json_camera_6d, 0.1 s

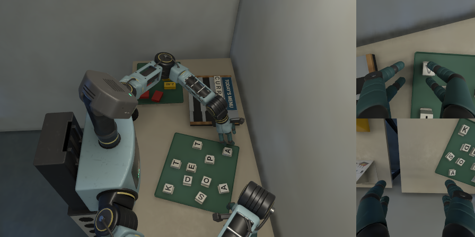R 181 324 834, 0 60 80, -8 -79 60, 112, tips 19 -66 131, 19 66 131, -19 66 131, -19 -66 131. L 235 86 1295, 36 62 70, -21 78 -59, 44, tips 19 30 131, 19 -30 131, -19 -30 131, -19 30 131. Base. Camera 1162, 0 -60 -80
{"right": {"position": [0.181, 0.324, 0.834], "rotation": [-0.997, 0.062, -0.052, -0.081, -0.794, 0.602], "gripper": 0.112, "thumb": [0.019, -0.066, 0.131], "index": [0.019, 0.066, 0.131], "middle": [-0.019, 0.066, 0.131], "ring": [-0.019, -0.066, 0.131]}, "left": {"position": [0.235, 0.086, 1.295], "rotation": [0.909, -0.067, -0.411, -0.208, 0.781, -0.589], "gripper": 0.044, "thumb": [0.019, 0.030, 0.131], "index": [0.019, -0.030, 0.131], "middle": [-0.019, -0.030, 0.131], "ring": [-0.019, 0.030, 0.131]}, "base": [0.000, 0.000, 0.000]}

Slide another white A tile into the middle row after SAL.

{"right": {"position": [0.181, 0.324, 0.834], "rotation": [-0.997, 0.062, -0.052, -0.081, -0.795, 0.601], "gripper": 0.112, "thumb": [0.019, -0.066, 0.131], "index": [0.019, 0.066, 0.131], "middle": [-0.019, 0.066, 0.131], "ring": [-0.019, -0.066, 0.131]}, "left": {"position": [0.244, 0.121, 1.279], "rotation": [0.898, -0.036, -0.438, -0.254, 0.770, -0.585], "gripper": 0.044, "thumb": [0.019, 0.030, 0.131], "index": [0.019, -0.030, 0.131], "middle": [-0.019, -0.029, 0.131], "ring": [-0.019, 0.029, 0.131]}, "base": [0.000, 0.000, 0.000]}
